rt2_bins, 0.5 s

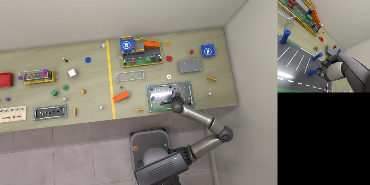R 464 -172 87, 1 0 -100, 92 -38 1, 4, tips 13 32 104, 20 47 104, 5 50 105, -8 34 53. Base. Camera 306 78 1319, 16 -2 -99, -12 -99 0

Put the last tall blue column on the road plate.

0 128 127 119 128 128 128 255 128 131 127 127 127 128 128 127 128 128 128 126 128 128 128
